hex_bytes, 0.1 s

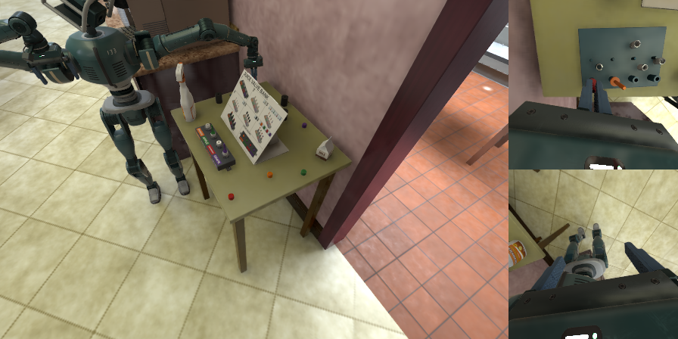R -804 547 919, 0 100 1, -94 0 -33, 110. L 8 830 1407, 8 97 -25, -95 0 -30, 6. Base. Camera 907, 1 78 62, 100 -1 0

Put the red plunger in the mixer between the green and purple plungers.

80080080080080080000085581D71B800800800F22800800800
